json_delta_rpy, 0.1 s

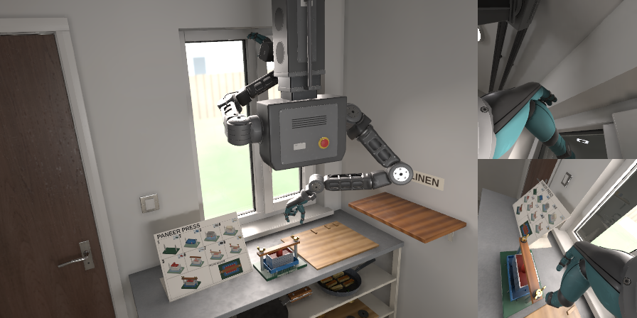R 109 -15 230, 0 0 -100, 60 80 0, 31, tips 15 15 124, 15 78 126, 6 43 74, -10 40 66. L 409 36 1068, 85 51 11, 35 -40 -85, 96, tips 15 12 123, 21 -106 124, 4 -106 125, -13 -107 122. Base. Camera -1219 576 982, 93 -23 -28, -26 -96 -7

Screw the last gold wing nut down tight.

{"done": true}
